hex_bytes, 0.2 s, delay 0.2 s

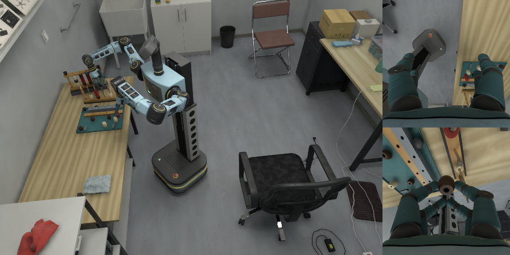R -782 1281 1682, 20 98 -6, 24 1 97, 26, tips 18 -21 131, 19 22 131, -19 8 127, -19 -8 127. L -464 1135 1203, 0 100 0, -100 0 -8, 112, tips 19 66 131, 19 -66 131, -19 -66 131, -19 66 131. Base. Camera 2262, -4 74 68, 100 5 0

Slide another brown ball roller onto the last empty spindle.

81F81E8358007FE7F5E72800800800800800800800800800800800800800800800800800800000800800800800800800800800800800800800800800800
